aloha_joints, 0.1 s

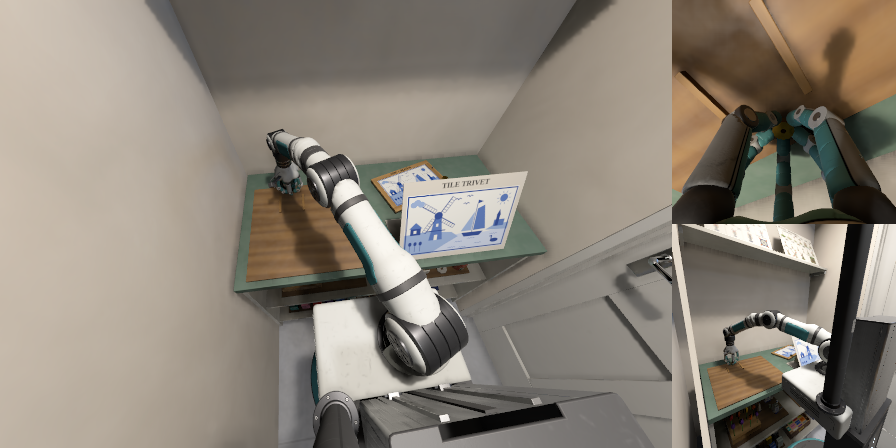R joints -23 67 47 0 66 21, 728 287 25, 0 0 -100, 100 3 0, 20, tips 0 -18 147, 18 -5 147, 10 14 147, -11 14 146, -19 -6 146. Torso joints 644. Base. Head -8 56. Camera 14 179 777, 55 -8 -83, -13 -99 0
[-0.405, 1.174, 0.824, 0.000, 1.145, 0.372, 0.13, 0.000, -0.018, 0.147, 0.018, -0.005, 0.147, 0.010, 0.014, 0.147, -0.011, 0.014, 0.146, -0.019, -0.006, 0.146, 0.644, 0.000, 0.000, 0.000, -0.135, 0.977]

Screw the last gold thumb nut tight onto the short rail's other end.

[-0.405, 1.138, 0.830, 0.000, 1.173, 0.372, 0.04, 0.000, -0.010, 0.143, 0.007, -0.002, 0.141, 0.003, 0.005, 0.141, -0.004, 0.005, 0.141, -0.009, -0.003, 0.141, 0.644, 0.000, 0.000, 0.000, -0.136, 0.977]
